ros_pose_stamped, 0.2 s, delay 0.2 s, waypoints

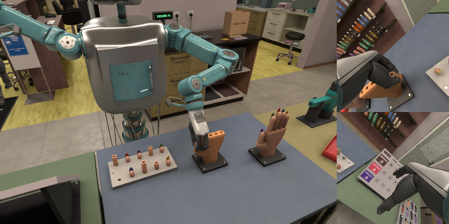R 375 -426 1156, 0 0 -100, 100 0 0, 96, tips 15 -12 123, 21 106 124, 4 106 125. L 567 131 909, 0 0 -100, -100 -1 0, 10, tips 15 -32 124, 22 -57 125, 3 -58 125. Base. Camera 1043 -162 1431, -78 30 -56, 36 93 -1
right_pose: {position: {x: 0.3754, y: -0.4259, z: 1.1564}, orientation: {x: -0.707, y: -0.707, z: 0.000, w: 0.000}}
right_gripper: {position: 0.0960}
right_thumb: {thumb_x: 0.0150, thumb_y: -0.0120, thumb_z: 0.1231}
right_index: {index_x: 0.0212, index_y: 0.1056, index_z: 0.1243}
right_middle: {middle_x: 0.0040, middle_y: 0.1063, middle_z: 0.1253}
left_pose: {position: {x: 0.5667, y: 0.1305, z: 0.9092}, orientation: {x: -0.712, y: 0.702, z: -0.003, w: 0.000}}
left_gripper: {position: 0.0103}
left_thumb: {thumb_x: 0.0155, thumb_y: -0.0322, thumb_z: 0.1237}
left_index: {index_x: 0.0222, index_y: -0.0570, index_z: 0.1248}
left_middle: {middle_x: 0.0035, middle_y: -0.0581, middle_z: 0.1250}
base: {forward: 0.0000, left: 0.0000, turn_left: 0.000}

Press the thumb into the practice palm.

right_pose: {position: {x: 0.3750, y: -0.4256, z: 1.1567}, orientation: {x: -0.707, y: -0.707, z: 0.000, w: 0.000}}
left_pose: {position: {x: 0.5678, y: 0.1329, z: 0.9112}, orientation: {x: -0.713, y: 0.701, z: -0.004, w: 0.002}}
left_gripper: {position: 0.0138}
left_thumb: {thumb_x: 0.0157, thumb_y: -0.0301, thumb_z: 0.1240}
left_index: {index_x: 0.0223, index_y: -0.0582, index_z: 0.1248}
left_middle: {middle_x: 0.0037, middle_y: -0.0604, middle_z: 0.1251}
base: {forward: -0.0006, left: 0.0007, turn_left: 0.000}
